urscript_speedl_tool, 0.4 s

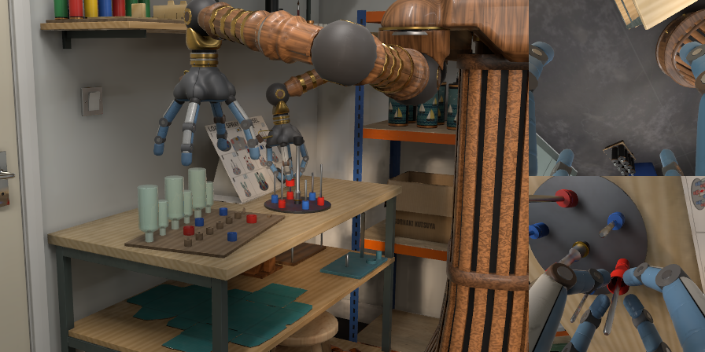R 88 442 2402, 15 99 -8, 11 6 99, 32, tips 0 -25 179, 25 0 179, 0 27 179, -27 0 178. L -127 221 1492, 0 100 0, 27 0 96, 195, tips 0 110 179, 110 0 179, 0 -110 179, -110 0 179. Base. Camera 1357, 0 18 98, 100 0 0

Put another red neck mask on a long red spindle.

speedl(in_tool([-0.008, -0.019, -0.137, -0.01, 0.01, -0.04]), a=5) # right
rq_move(173) # right
set_thumb([0.000, -0.041, 0.000]) # right
set_index([0.039, 0.000, 0.000]) # right
set_middle([0.000, 0.037, 0.000]) # right
set_ring([-0.035, 0.000, 0.002]) # right
speedl(in_tool([0.000, 0.000, 0.000, 0.00, 0.00, 0.00]), a=5) # left
rq_move(0) # left
set_thumb([0.000, 0.000, 0.000]) # left
set_index([0.000, 0.000, 0.000]) # left
set_middle([0.000, 0.000, 0.000]) # left
set_ring([0.000, 0.000, 0.000]) # left
set_base([0.000, 0.000, 0.000])
